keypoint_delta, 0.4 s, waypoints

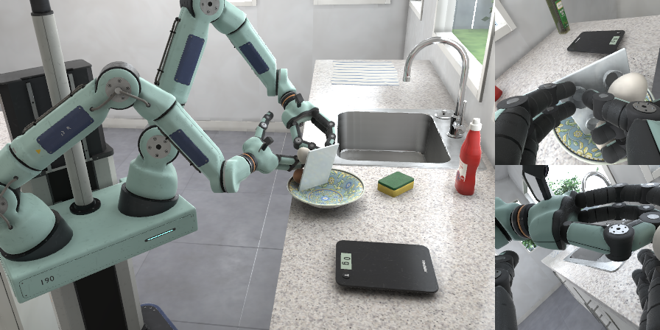R 96 604 1361, 65 -3 76, 61 61 -50, 152, tips 0 -92 177, 15 91 178, -15 90 178. L 193 607 1293, 43 48 -77, -90 22 -37, 7, tips 0 17 175, 15 -11 174, -15 -13 176. Camera 749, -2 45 89, 100 4 0

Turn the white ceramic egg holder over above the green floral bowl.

R505497488502468484492501518t500500500i500500500m500500500 L504499493504503505492506500t500478489i500511495m500517492
